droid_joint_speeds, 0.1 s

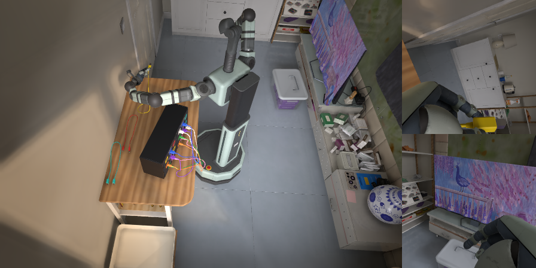R joints 156 18 -22 128 55 13 106, 345 -570 283, 50 -48 -72, -62 -78 10, 21, tips 13 16 104, 13 63 105, 5 37 62, -8 34 55. L joints 120 72 28 80 -47 -62 61, 493 317 332, -14 -94 32, -75 31 59, 2, tips 10 -28 105, 19 -47 106, 5 -38 53, -9 -36 47. Torso joints 713. Base. Camera -744 1043 1658, 38 -40 -83, -67 -74 5

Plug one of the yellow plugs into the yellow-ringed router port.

[0.00, 0.00, 0.00, 0.00, 0.00, 0.00, 0.00, 0.74, 0.000, 0.000, 0.000, 0.000, 0.000, 0.000, 0.000, 0.000, 0.000, 0.000, 0.000, 0.000, -0.92, 0.04, 1.25, -0.09, -0.54, 0.12, 0.75, 1.00, 0.000, 0.000, 0.000, 0.000, 0.000, 0.000, 0.000, 0.000, 0.000, 0.000, 0.000, 0.000, 0.000, 0.000, 0.000, 0.00]
